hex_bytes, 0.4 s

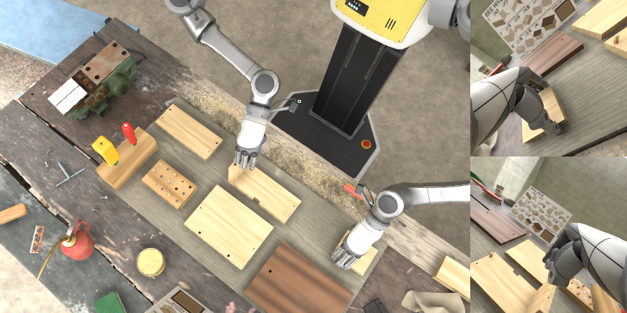R 64 1074 438, -4 94 -34, -37 -33 -87, 0, tips 22 47 87, 19 51 134, 6 47 81, -11 44 71. L 351 1226 246, 0 100 0, 61 -1 79, 86, tips 10 0 135, 24 -103 137, 6 -101 136, -11 -101 131. Base. Camera 2055, 2 92 40, 100 -2 0

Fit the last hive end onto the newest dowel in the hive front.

800800800800800800FFF8008008008008008008008008008008008008517FC6877CE86081C54280B7417C27FF8838087FF8787F2800837804800800800
